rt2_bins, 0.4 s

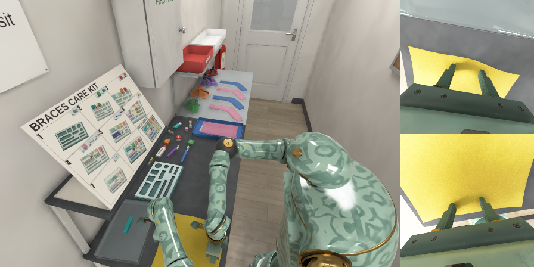R 404 101 14, 0 0 -100, 0 -100 0, 55. L 603 96 14, -1 -1 -100, 2 -100 1, 54. Base. Camera 368 492 887, 19 -78 -60, -97 -24 0

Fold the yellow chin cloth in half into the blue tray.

0 129 128 129 129 128 128 163 128 128 127 128 129 128 164 128 128 128
